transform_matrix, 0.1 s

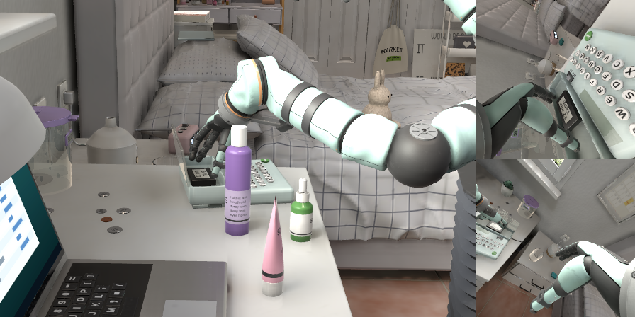R 544 2 1065, 0 0 -100, 100 0 0, 81, tips 13 -10 103, 18 89 104, 3 90 105. L 710 278 785, 32 19 -93, -56 83 -3, 80, tips 12 7 104, 17 -86 105, 3 -86 105. Camera 424 1432 1166, 19 -94 -30, -98 -20 2
right matrix: -0.001 1.000 -0.002 0.544 1.000 0.001 -0.002 0.002 -0.002 -0.002 -1.000 1.065; gripper: 0.081; thumb: 0.013 -0.010 0.103; index: 0.018 0.089 0.104; middle: 0.003 0.090 0.105
left matrix: -0.762 -0.562 0.323 0.710 -0.529 0.827 0.190 0.278 -0.373 -0.026 -0.927 0.785; gripper: 0.080; thumb: 0.012 0.007 0.104; index: 0.017 -0.086 0.105; middle: 0.003 -0.086 0.105

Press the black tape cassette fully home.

right matrix: -0.001 1.000 -0.001 0.544 1.000 0.001 -0.001 0.002 -0.001 -0.001 -1.000 1.065
left matrix: -0.762 -0.562 0.321 0.707 -0.530 0.827 0.189 0.285 -0.372 -0.026 -0.928 0.777
